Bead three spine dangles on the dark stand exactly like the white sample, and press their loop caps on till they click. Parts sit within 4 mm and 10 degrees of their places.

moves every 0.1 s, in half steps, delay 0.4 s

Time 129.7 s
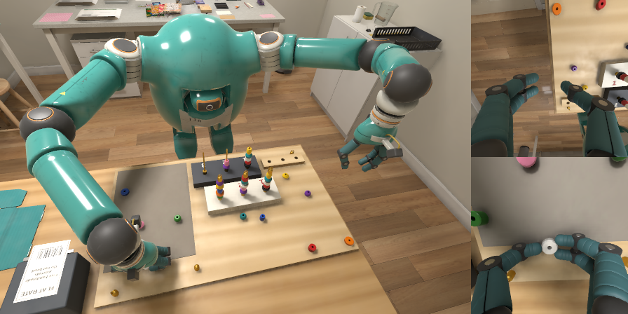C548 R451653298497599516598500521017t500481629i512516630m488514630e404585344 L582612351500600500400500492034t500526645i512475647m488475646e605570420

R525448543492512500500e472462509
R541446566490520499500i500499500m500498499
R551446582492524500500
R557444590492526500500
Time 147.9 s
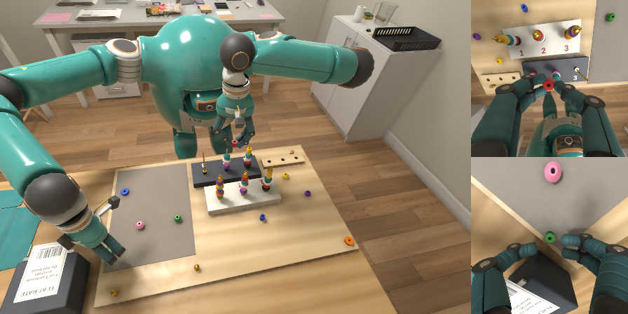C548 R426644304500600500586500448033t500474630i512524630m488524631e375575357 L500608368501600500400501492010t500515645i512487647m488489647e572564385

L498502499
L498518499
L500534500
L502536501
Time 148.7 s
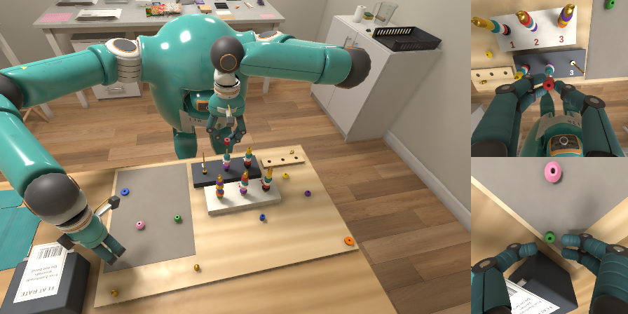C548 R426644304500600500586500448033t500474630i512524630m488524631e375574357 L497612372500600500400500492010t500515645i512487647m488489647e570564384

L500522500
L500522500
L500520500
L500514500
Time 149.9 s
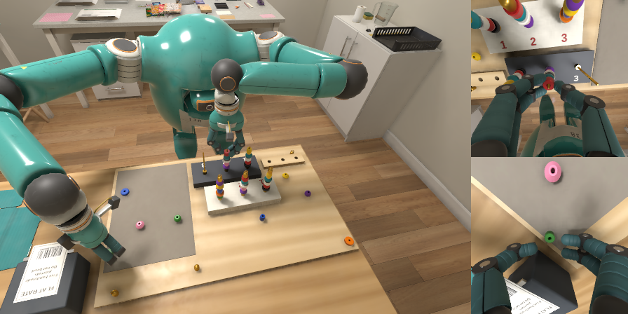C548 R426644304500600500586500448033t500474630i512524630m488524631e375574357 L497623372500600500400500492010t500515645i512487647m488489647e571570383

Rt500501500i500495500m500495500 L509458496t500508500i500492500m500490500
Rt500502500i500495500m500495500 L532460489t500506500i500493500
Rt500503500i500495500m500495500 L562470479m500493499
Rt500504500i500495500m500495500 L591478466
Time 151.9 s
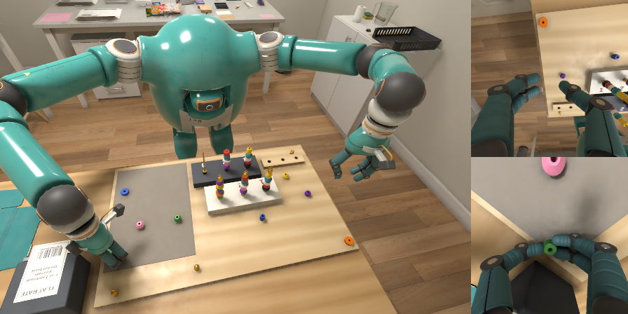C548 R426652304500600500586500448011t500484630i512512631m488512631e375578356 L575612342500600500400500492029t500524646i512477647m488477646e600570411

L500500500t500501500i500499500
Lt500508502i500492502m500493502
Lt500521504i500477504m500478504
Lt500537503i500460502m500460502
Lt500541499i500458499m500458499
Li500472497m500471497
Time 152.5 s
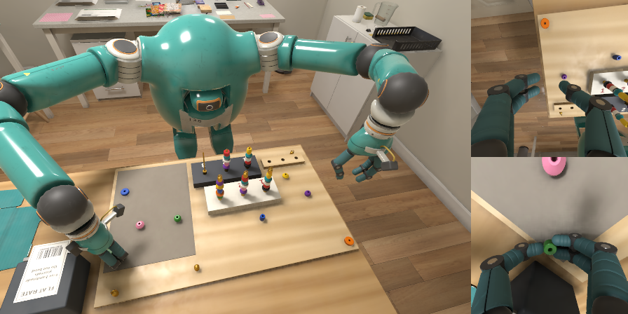C548 R426652304500600500586500448011t500484630i512512631m488512631e375578356 L575612342500600500400500492030t500524646i512477647m488477646e600570411

Lt500517496i500483496m500483496
Lt500510497
hold
Lt500503499
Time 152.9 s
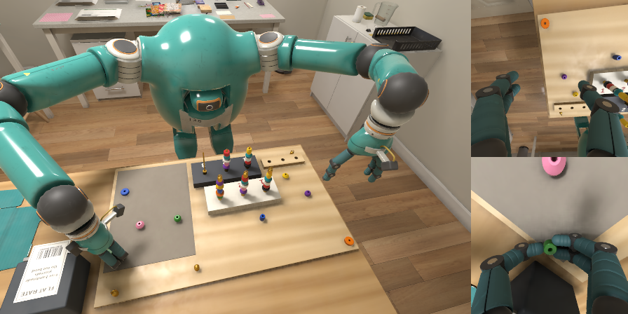C548 R426652304500600500586500448011t500484630i512512631m488512631e375578356 L575612342500600500400500492109t500563649i512437650m488437650e600570411

R500496500 Lt500492500i500507500m500507500
R500490500 Lt500487500i500512500m500512500
R500476500 Lt500488500m500512500
R503460503 Lt500491499i500510499m500511499
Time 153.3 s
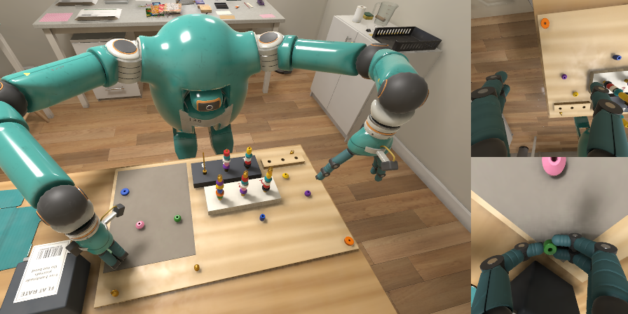C548 R426652304500600500586500448011t500484630i512512631m488512631e375578356 L575612342500600500400500492126t500576645i512426647m488427647e600570411

R512452516e499472504 Lt500493500i500510500m500511500
R531454538 Lt500494500i500511500m500512500
R552456559 Lt500494500i500512500m500512500
R567456578 Lt500493499i500511499m500512496
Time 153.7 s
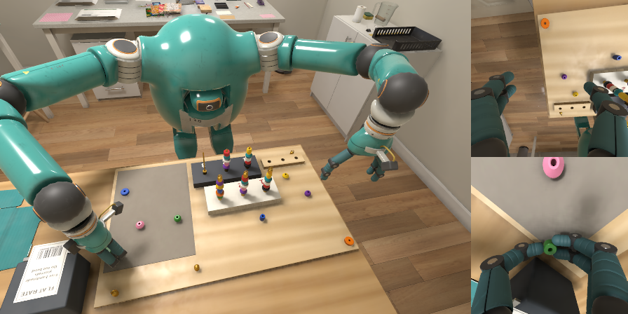C548 R427648304500600500586500448011t500484630i512512631m488512631e375577356 L575612342500600500400500492108t500564646i512438647m488439647e600570411

R575454586 Lt500493500i500511495m500512492
R578454589 Lt500492500i500512489m500513486
R578456591e533474487 Lt500492498i500513485m500512487
R578456591e544470484 Lt500491495i500511488m500510491
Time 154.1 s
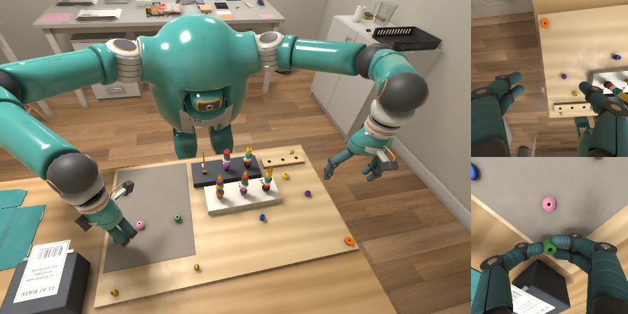C548 R435638314500600499586500448011t500484630i512512631m488512631e375572357 L575612342500600500400500492087t500556646i512450647m488452647e600570411

R578454591 Lt500491491i500510493m500510496
R578456589 Lt500490488i500509498m500504499
R579454587 Lt500488488i500505500m500505500
R576456589 Lt500490492i500504500
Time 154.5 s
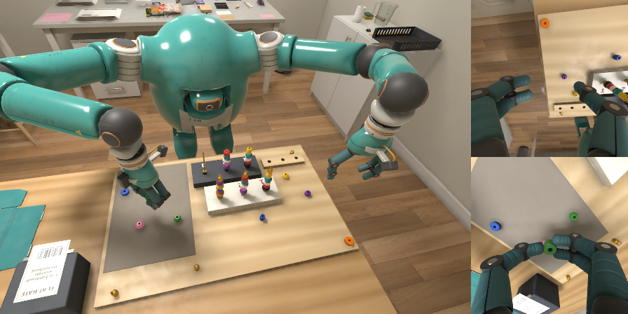C548 R452628333500600499586500448011t500484630i512512631m488512631e380567355 L575612342500600500400500492061t500546645i512467635m488469632e600570411

R573462586e580462490 Lt500492496
R560474572 Lt500494499m500501500
R542486550i500498499 Lt500505504
R520494523 Lt500497500
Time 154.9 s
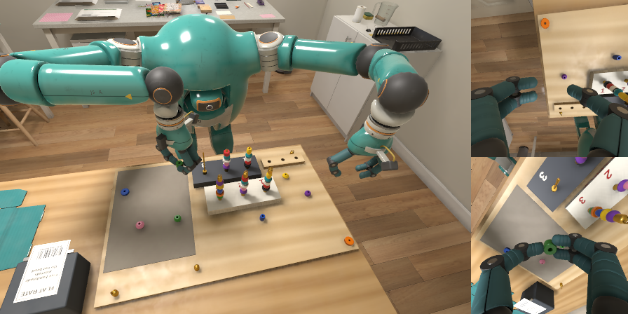C548 R469618353500600499586500448011t500484630i512512631m488512631e393561351 L575612342500600500400500492040t500533631i512476631m488475631e600570411

hold
hold
hold
R500520500 Lt500499500
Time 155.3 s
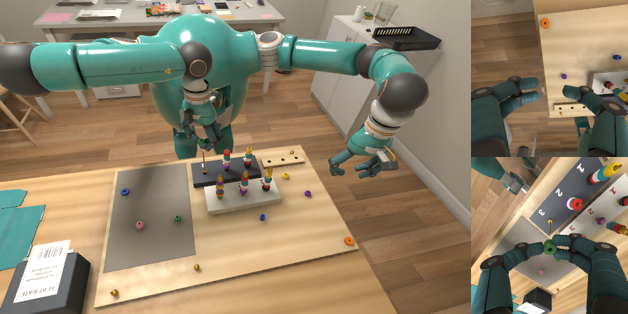C548 R481613366500600499586500448011t500484630i512512631m488512631e408555349 L575612342500600500400500492035t500529631i512477631m488477631e600570411

R500538500
R500538500
R500530500
R499524502
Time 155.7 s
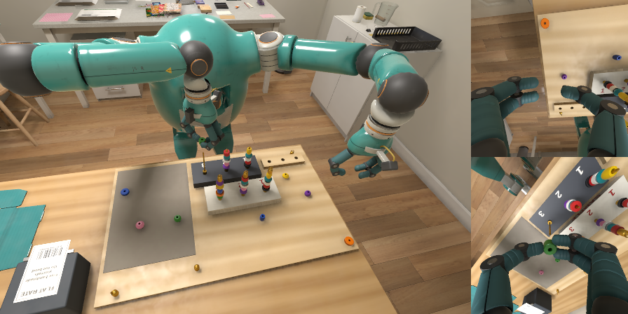C548 R481613366500600500586500448011t500484630i512512631m488512631e408555349 L575612342500600500400500492031t500525629i512477631m488477631e600570411

R499520502
R500520500
R501528498
R500540500
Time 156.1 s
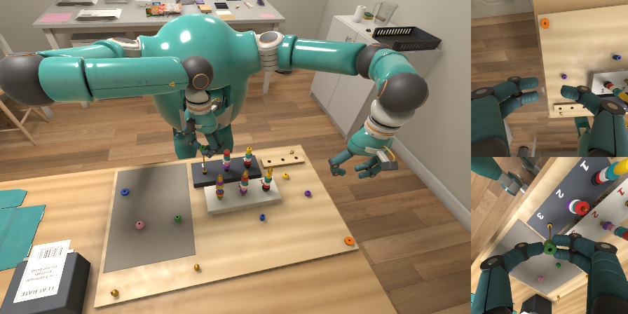C548 R481621366500600500586500448011t500484630i512512631m488512631e409558348 L575612342500600500400500492030t500524630i512477631m488477631e600570411

R500554500
R500562500e509528492
R500560500
R500548500
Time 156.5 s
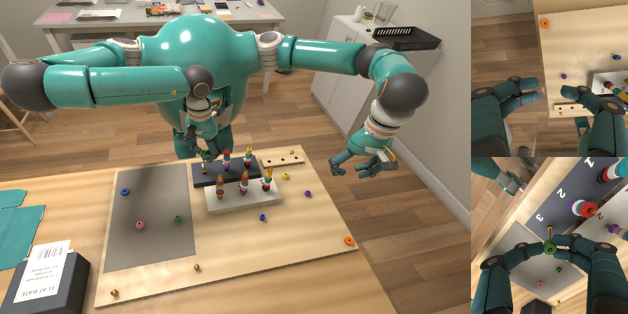C548 R481627366500600500586500448011t500484630i512512631m488512631e409561347 L575612342500600500400500492030t500524630i512477631m488477631e600570411

R500532500
R502514501
hold
hold
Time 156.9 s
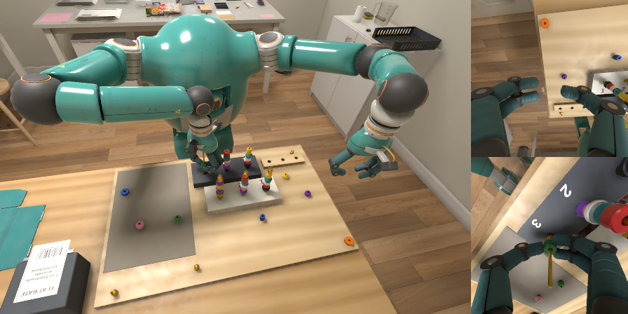C548 R481640366500600500586500448011t500484630i512512631m488512631e411567345 L575612342500600500400500492030t500524630i512477631m488477631e600570411

hold
R498502499t500501500i500499499m500499499 L506524481
Rt500501500i500499500m500499500 L510550459
R500500500t500498500i500502500m500502500 L515574440
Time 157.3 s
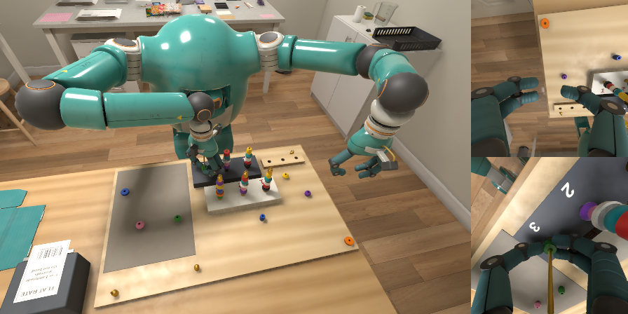C548 R481643367500600500586500448011t500484630i512512631m488512631e411570345 L575612342500600500400500492030t500524630i512477631m488477631e600570411

R501490498t500497500i500503500m500503500 L519588426
R500466500t500495500i500505500m500504500 L520596423
R499440498t500494500i500508500m500508500 L520592425
R495416494500504500500t500497500m500506500 L517576436
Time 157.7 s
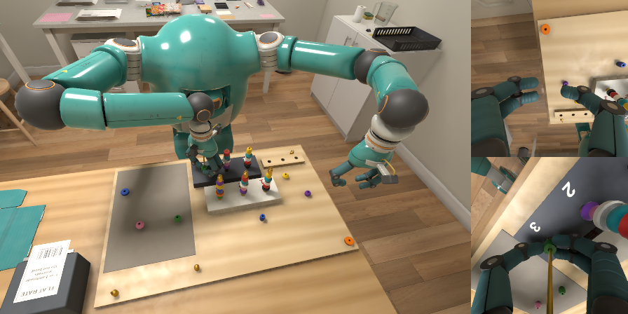C548 R481643367500600500586500448011t500484630i512512631m488512631e411570345 L576619336500600500400500492030t500524630i512477631m488477631e598573408

R489408486500510500500e477450516 L511556455
R475430466500522500500e461460518 L505528476
R458458444500534500500 L502508492499502498500
R438476419502548501500
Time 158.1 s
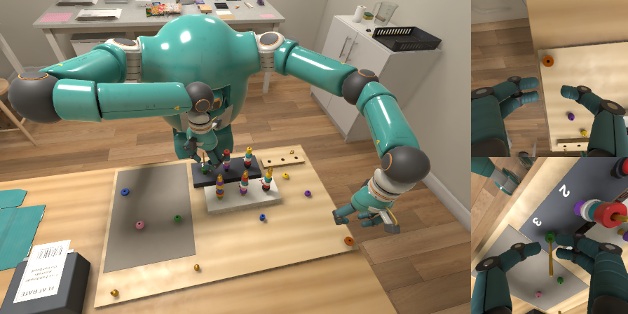C548 R481633366500600500585500448022t500478630i512518631m488518631e410567345 L581639320499600501400499492030t500524630i512477631m488477631e589582395

R427482402502558501500
R421484394500564500500
R422484396499564502500
R422484396499564502500e456496523
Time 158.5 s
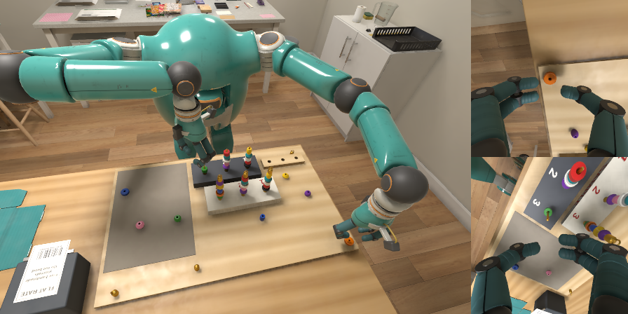C548 R474620357501600500573499432026t500478630i512521631m488521631e401559349 L582645316500600500400500493030t500524630i512477631m488477631e583586390

R423482394498564501500
R422482396498562501500
R425484399500560500500
R441488418500550500500
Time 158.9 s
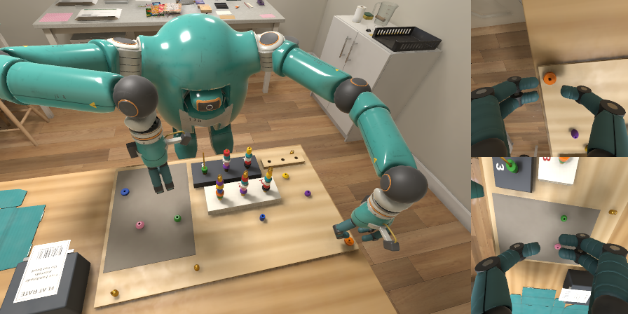C548 R456616334500600501534501406026t500478630i512521631m488521631e386560354 L582645316500600500400500493030t500524630i512477631m488477631e583586390

R457490440498536501500
R477494470498518501500
L500500500
R500500500
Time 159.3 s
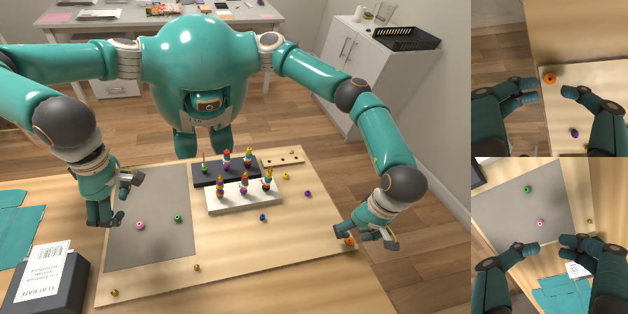C548 R440613312501600501488501401026t500478630i512521631m488521631e381560357 L582644316500600500400500493030t500524630i512477631m488477631e584586390

hold
hold
Rt500494506i500506506m500506506
Rt500479515i500522515m500522515
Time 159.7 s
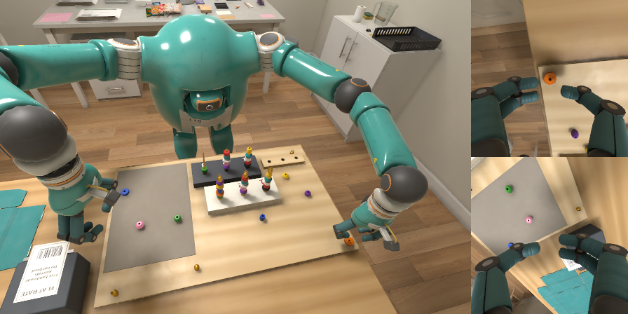C548 R435612307500600500476500403026t500478630i512521631m488521631e381560357 L582645316500600500400500493030t500524630i512477631m488477631e584586390

Rt500462516i500541516m500541516
Rt500457510i500546509m500546509
Rt500469503i500533502
Rt500481499m500517498
Rt500491498i500506499
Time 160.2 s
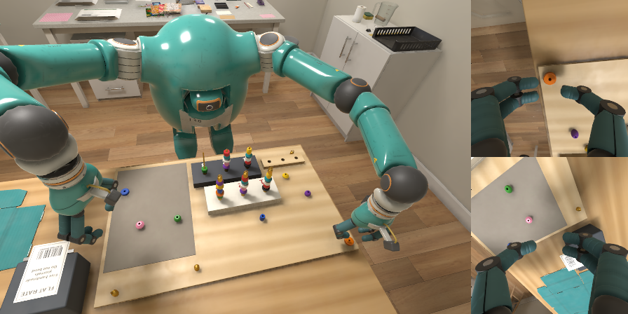C548 R435612307500600500476500403049t500466640i512533641m488533642e381560357 L582645315500600500400500493030t500524630i512477631m488477631e583586390

hold
Rt500503499i500496500m500496500 L500504500
Rt500512500i500488500m500488500 L501522498
Rt500512500i500488500m500488500 L501540498
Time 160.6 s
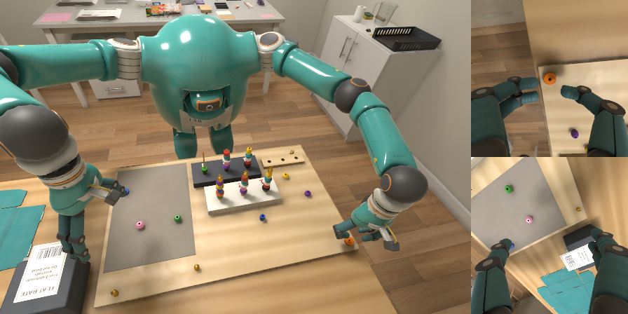C548 R435612307500600500476500403126t500428646i512573647m488572647e381560357 L582645315500600500400500493030t500524630i512477631m488477631e583586390

Rt500511500i500489500m500489500 L501542498
Rt500507500i500489500m500489500 L500534500
Rt500506500i500489500m500489500 L500518500
Rt500505500i500489500m500489500
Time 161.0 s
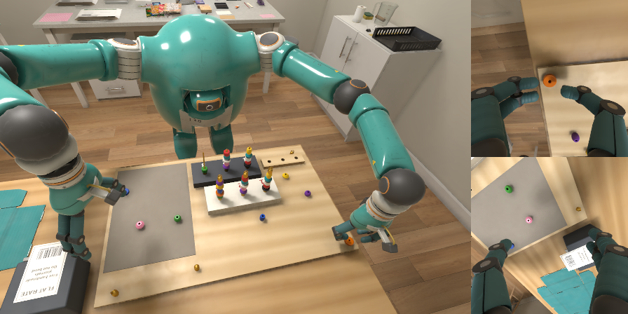C548 R435612307500600500476500403116t500433646i512566647m488565647e381560357 L582648315500600500400500493030t500524630i512477631m488477631e583587390

Rt500506500i500489500m500489500
Rt500507500i500489500m500489500
Rt500508500i500489500m500489500
Rt500509500i500488500m500488500 Lt500496500i500505500m500505500
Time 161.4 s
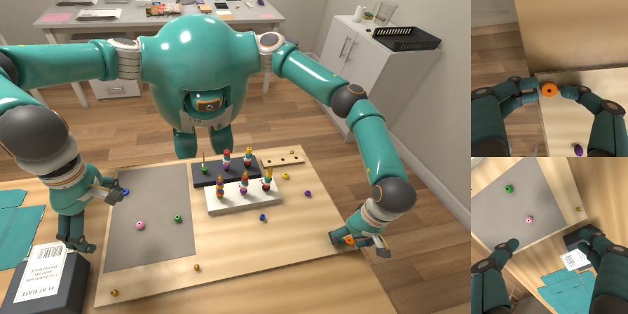C548 R435612307500600500476500403093t500443646i512553647m488552647e381560357 L581653315500600500400500493030t500524629i512477631m488477631e583590390

Rt500509500i500488500m500488500
Rt500509500i500488500m500488500 Lt500496500i500505500m500505500
Rt500509500i500488500m500488500 Lt500497500i500505500m500505500
Rt500511500i500487500m500488500 Lt500497500i500505500m500505500
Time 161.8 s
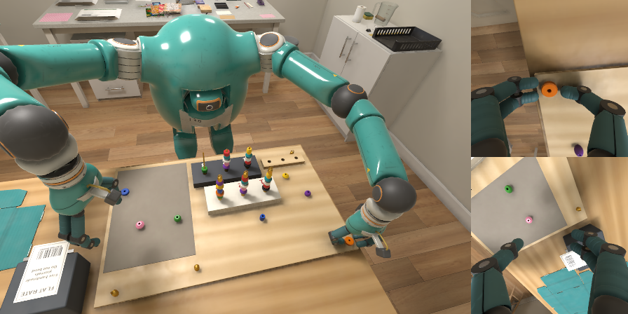C548 R435612307500600500476500403073t500450646i512540647m488540647e381560357 L581653315500600500400500493030t500524629i512477631m488477631e583590390

Rt500512500i500494500m500494500 Li500505500m500505500
Rt500513500i500494500m500494500 Lt500497500i500505500m500505500
Rt500513500 Lt500501500i500505500m500501500
Rt500503499i500495499m500496499 Lt500499499i500501499m500501499
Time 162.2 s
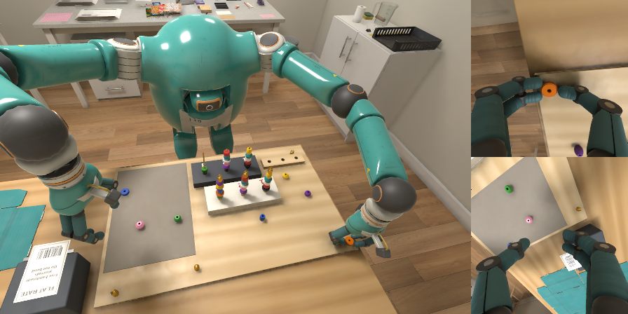C548 R435612307500600500476500403048t500461646i512527647m488526647e381560357 L581653315500600500400500493020t500520629i512483631m488483631e583590390

Rt500503500i500499500m500499500 Li500500499
Rt500503500
Ri500501500 Lt500499500
hold
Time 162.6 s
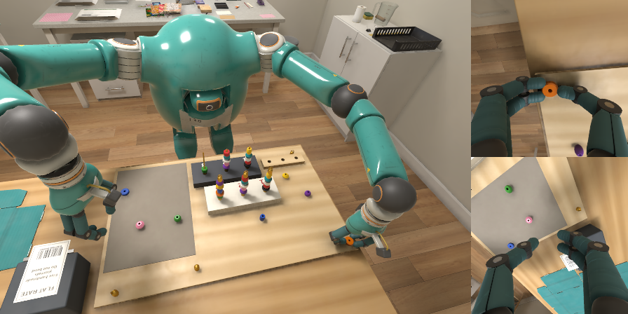C548 R435612307500600500476500403027t500476646i512520647m488519647e381560357 L582653315500600500400500492016t500520629i512487631m488486631e583590390

hold
L500494500
L500482500
L496464501
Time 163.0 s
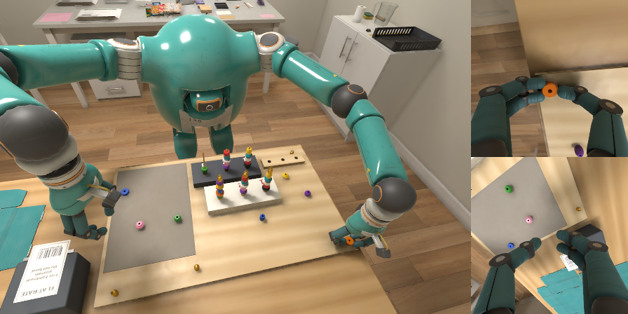C548 R435612307500600500476500403023t500479646i512519647m488519647e381560357 L582653315500600500400500493016t500520629i512486630m488486630e583590390

L488450505
L463446518500506500500
L434448533500512500500
L412446543499516502500
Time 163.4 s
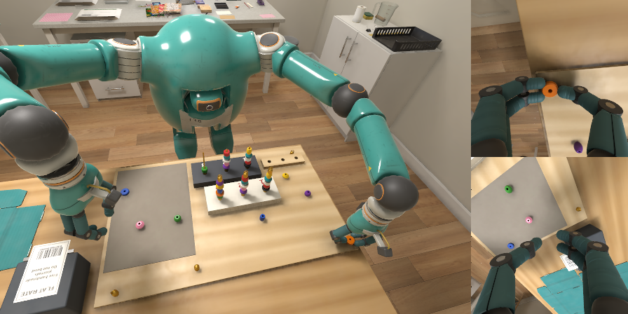C548 R436612307500600500476500403023t500479646i512519647m488519647e381560357 L582651315500600500400500493017t500520629i512486630m488486630e583589390

L398444551499516502500
L393444554502518501500
L391442554502518501500e498468501
Re502494501 L391442554502518501500
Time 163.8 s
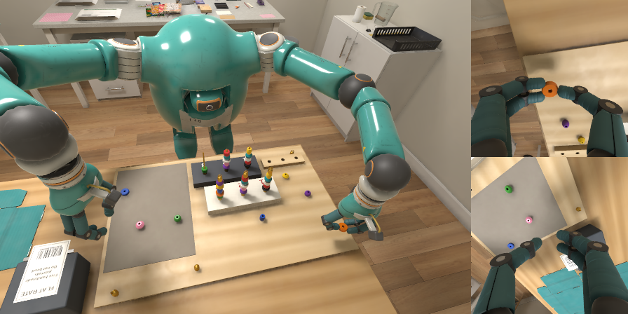C548 R436612307500600500476500403023t500479646i512519647m488519647e381560357 L571639320500600500400500499017t500520629i512486630m488486630e587584393

L393444554501518502500
L391444554501520502500
L391452554502518501500
L388466555502518501500
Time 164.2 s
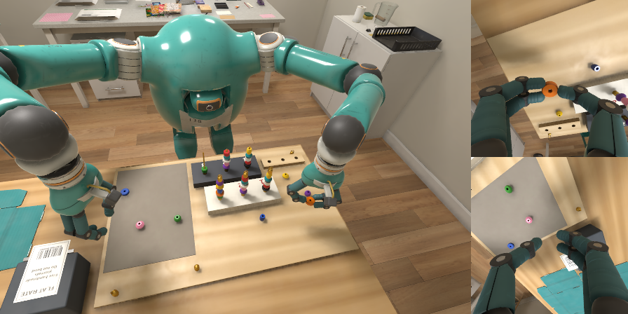C548 R435612307500600500476500403023t500479646i512519647m488519647e381561357 L549627332501600499401501512017t500520629i512486630m488486630e589578395

L386482556502520501500
L383490558501520502500
L381492557499520502500
L378492560500522500500t500498499i500501500m500501500
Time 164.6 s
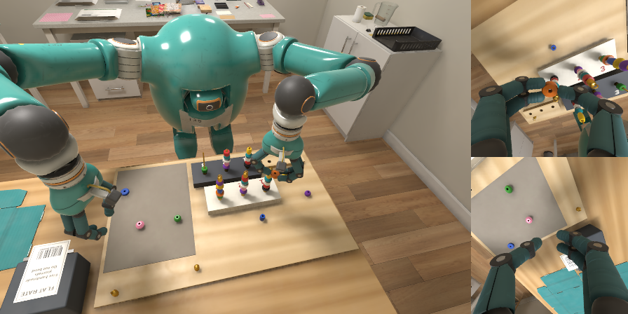C548 R436612307500600500476500403023t500479646i512519647m488519647e381560357 L525615345500600499403500526016t500520629i512486630m488486630e583572392

L383494558502520501500e416480465
L403502549501516502500
L429508538499512502500
L460510522
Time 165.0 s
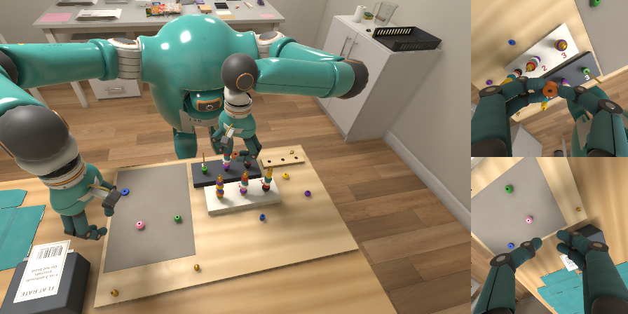C548 R436612307500600500476500403023t500479646i512519647m488519647e381560357 L500613358500600499409500541016t500520629i512486630m488486630e571570383

L488500505500502500500
hold
hold
L501518498
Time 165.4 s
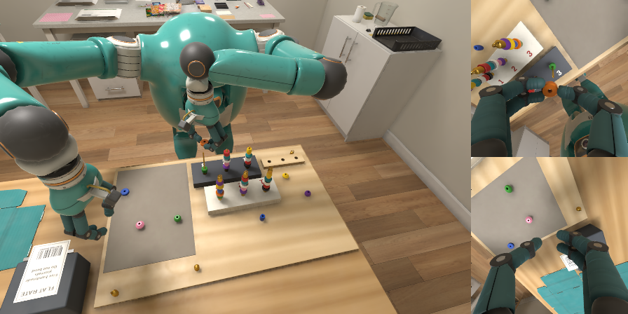C548 R435612307500600500476500403023t500479646i512519647m488519647e381559357 L481614368500600500414500551016t500519629i512486631m488486631e555567377

L501536498
L501538498
L501530498
L501522498
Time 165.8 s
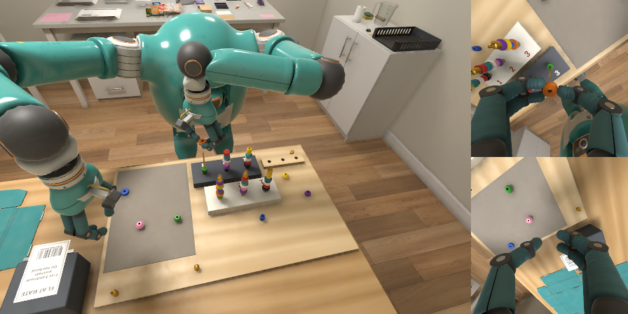C548 R435612307500600500476500403023t500479646i512519647m488519647e381559357 L480614368500600500414500551016t500519629i512486631m488486631e554567377

L500518500
L500518500
L500524500
L500534500
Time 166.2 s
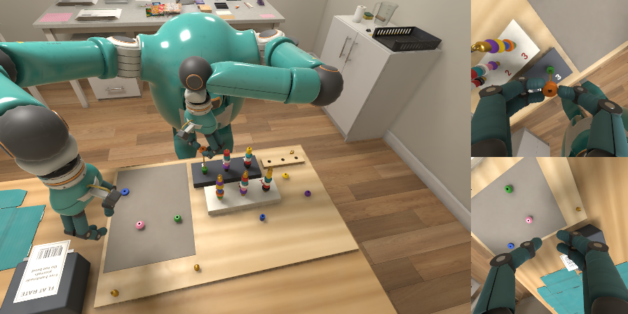C548 R435612307500600500476500403023t500479646i512519647m488519647e381559357 L480621367500600500414500551016t500519629i512486631m488486631e554571376

L500544500
L500552500
L500554500
L502544501
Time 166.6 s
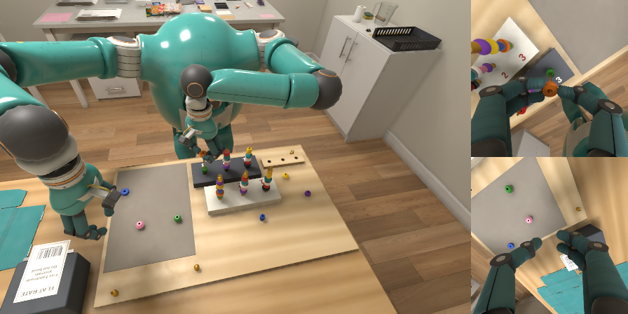C548 R435612307500600500476500403023t500479646i512519647m488519647e381559357 L480626367500600500414500551016t500519629i512486631m488486631e554574376

L502528501
L500514500
hold
hold
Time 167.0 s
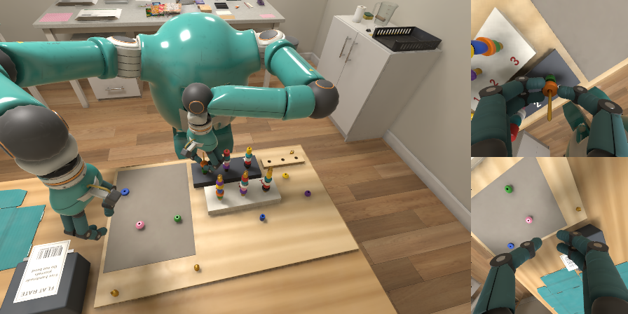C548 R435612307500600500476500403023t500479646i512519647m488519647e381559357 L480637367500600500414500550016t500519629i512486631m488486631e555580376

hold
L500500500t500499500
Lt500500499i500501500m500501500
L500498500t500502500i500498500m500498500
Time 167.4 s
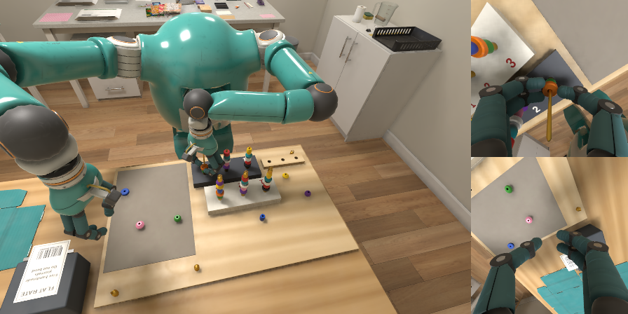C548 R435612307500600500476500403023t500479646i512519647m488519647e381559357 L480640367500600500414500551016t500519629i512486631m488486631e555583376

L500492500t500503500i500497500m500497500
L500472500t500504500i500495500m500495500
L500448500t500506500i500492500m500492500
L501422498t500503500i500493500m500493500
L506412495
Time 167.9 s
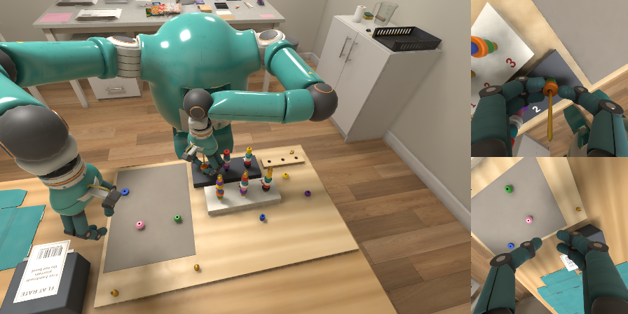C548 R435612307500600500476500403023t500479646i512519647m488519647e381559357 L480639367500600500414500551018t500520629i512485631m488485631e555583376

L522428481500498500500
L544452463500494500500t500499501
L568466445502490501500
L585474431502486501500
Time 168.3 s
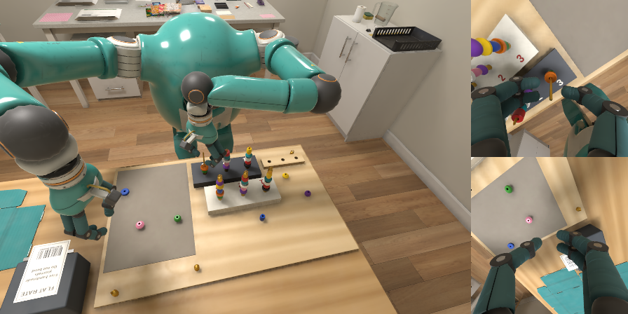C548 R435612307500600500476500403023t500479646i512519647m488519647e381559357 L481626367500600500414500551030t500525629i512478631m488478631e555577376

L593484425500486500500
L590492426500488500500
L587508430501488498500
L579526437499488498500
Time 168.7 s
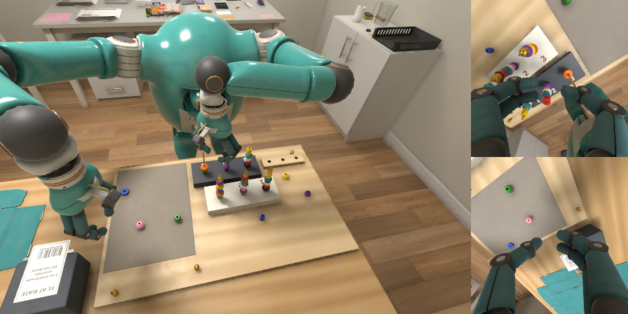C548 R435612307500600500476500403023t500479646i512519647m488519647e381559357 L492616358499600500411499546031t500525630i512477631m488477631e561571379

L563550449499490498500
L546568463498494499500e519528508
L536588471498496499500
L530598475498496499500
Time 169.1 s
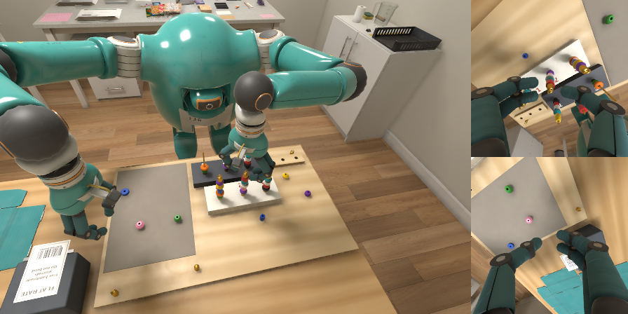C548 R435612307500600500476500403023t500479646i512519647m488519647e381559357 L511616342499600501407499537031t500524630i512477631m488477631e571572383

L522588483
L514562489500498500500
R500500500 L506532495
hold
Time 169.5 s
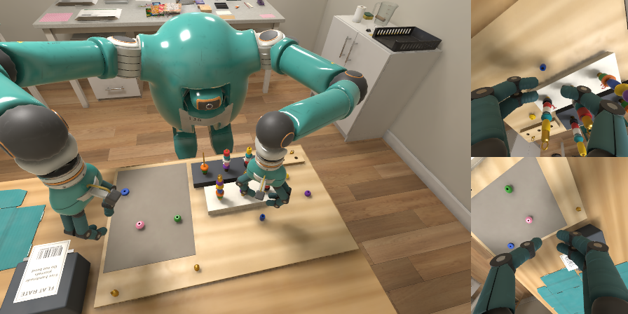C548 R435612307500600500476500403023t500479646i512519647m488519647e381559357 L521632334500600500405500532031t500524630i512477631m488477631e575578385

L498500499
hold
L500504500t500496500i500504500m500504500
L500520500t500495500i500505500m500505500
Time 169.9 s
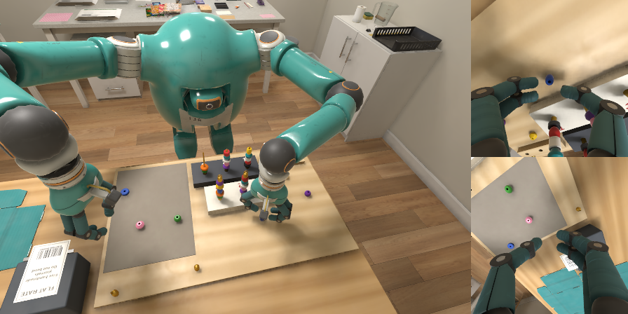C548 R436612307500600500476500403023t500479646i512519647m488519647e381559357 L523644332500600500405499531031t500524630i512477631m488477631e576586385

L500538500t500495500i500505500m500505500
L500540500i500505500m500505500
L502530501t500498500i500505500m500505500
L502516501t500498500i500505500m500505500
Lt500497500i500505500m500505500
